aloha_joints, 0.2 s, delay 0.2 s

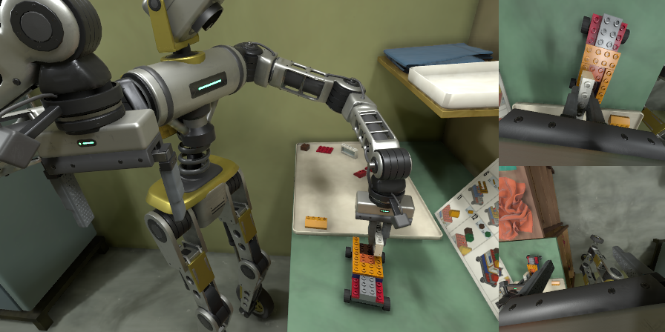R joints 118 83 -84 124 -67 115 -79, 290 -340 400, 0 0 -100, -81 -59 0, 110. L joints 69 20 -87 74 -107 81 -15, 495 85 91, -1 0 -100, -94 -34 1, 15. Torso joints 480. Base. Camera 587 -455 609, -56 66 -51, 80 60 -10
[1.209, 0.350, -1.524, 1.291, -1.874, 1.410, -0.269, 0.13, 2.053, 1.446, -1.472, 2.172, -1.171, 2.005, -1.379, 1.00, 0.480, 0.000, 0.000, 0.000]

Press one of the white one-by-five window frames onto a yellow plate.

[1.198, 0.308, -1.530, 1.222, -1.883, 1.386, -0.298, 0.00, 2.052, 1.446, -1.472, 2.171, -1.171, 2.004, -1.380, 1.00, 0.480, 0.000, 0.000, 0.000]
